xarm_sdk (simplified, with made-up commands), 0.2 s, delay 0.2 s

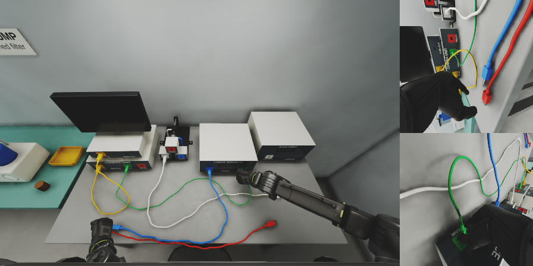R 459 -216 896, 75 -27 -60, -4 89 -45, 1, tips 14 29 104, 14 48 106, 6 38 52, -8 36 47, -18 35 43. L 222 388 904, 4 76 -65, -100 5 0, 17, tips 13 -19 104, 13 -60 105, 5 -36 62, -8 -34 56, -18 -33 50. Base. Head 0 50. Camera 125 0 1590, 65 0 -76, 0 -100 0
right.set_servo_cartesian([458.9, -216.4, 895.6, -143.0, 41.1, -151.1])
right.set_gripper_position(13)
right.move_thumb(14.4, 29.2, 104.4)
right.move_index(13.7, 48.0, 105.8)
right.move_middle(5.8, 38.1, 52.3)
right.move_ring(-8.3, 36.2, 47.1)
right.move_little(-18.4, 35.5, 43.0)
left.set_servo_cartesian([222.4, 388.0, 904.2, -179.9, 49.7, -92.6])
left.set_gripper_position(174)
left.move_thumb(12.6, -19.0, 104.4)
left.move_index(13.2, -59.8, 105.1)
left.move_middle(5.1, -36.3, 62.3)
left.move_ring(-8.3, -34.0, 55.5)
left.move_little(-17.6, -33.3, 50.1)
base.move(0.0, 0.0, 0.0)
head.move(0.0, 49.8)

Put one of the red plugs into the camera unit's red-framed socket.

right.set_servo_cartesian([473.3, -219.6, 898.5, -142.8, 41.2, -151.1])
right.set_gripper_position(0)
right.move_thumb(17.5, 61.3, 87.7)
right.move_index(20.3, 15.9, 86.3)
right.move_ring(-8.5, 36.2, 47.1)
right.move_little(-18.1, 35.5, 43.0)
left.set_servo_cartesian([222.9, 388.0, 904.1, -180.1, 49.7, -92.7])
left.set_gripper_position(175)
left.move_thumb(12.7, -19.1, 104.5)
left.move_index(13.1, -59.8, 105.1)
left.move_middle(4.8, -36.6, 62.1)
left.move_ring(-8.4, -34.1, 55.0)
left.move_little(-17.3, -33.3, 50.1)
base.move(0.1, 0.2, 0.0)
